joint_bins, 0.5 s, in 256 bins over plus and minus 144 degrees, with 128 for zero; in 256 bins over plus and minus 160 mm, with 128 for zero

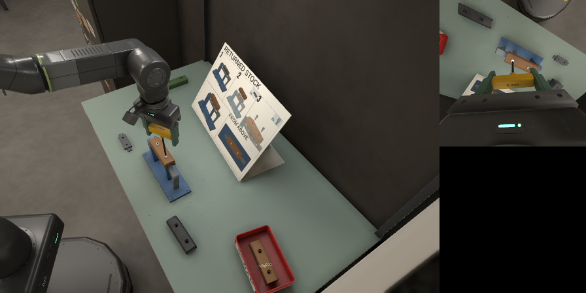R joints -32 30 70 0 81 152, 534 217 239, 0 0 -100, -86 51 0, 75. Torso joints 393. Base. Camera 640 -331 865, 7 62 -78, 100 -8 2

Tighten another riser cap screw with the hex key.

128 128 128 128 128 72 151 128 128 128 128
